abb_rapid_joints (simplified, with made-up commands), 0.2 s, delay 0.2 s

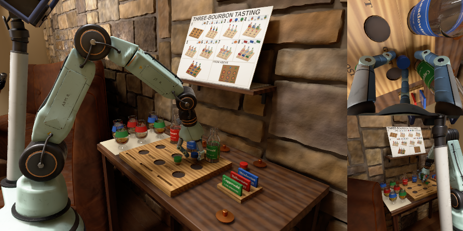R joints 21 11 108 22 39 5, 472 -134 56, 28 8 -96, 73 -67 16, 47, tips 0 -31 147, 27 16 146, -27 16 146. Torso joints 157. Base. Camera -148 -772 486, 60 75 -29, 78 -63 -1
MoveAbsJ [20.8,11.2,107.6,22.2,38.7,5.3], v10, fine, tool0;
g_MoveTo 46.9;
Set_thumb [0.0,-31.5,146.8];
Set_index [27.1,15.8,146.2];
Set_middle [-27.3,15.7,146.3];
Set_torso [156.9];
Set_base [0.0,0.0,0.0];

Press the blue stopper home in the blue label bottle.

MoveAbsJ [16.8,13.5,102.4,6.1,45.5,23.4], v400, fine, tool0;
g_MoveTo 46.8;
Set_thumb [0.0,-31.2,146.7];
Set_index [27.0,15.2,146.3];
Set_middle [-27.5,15.7,146.2];
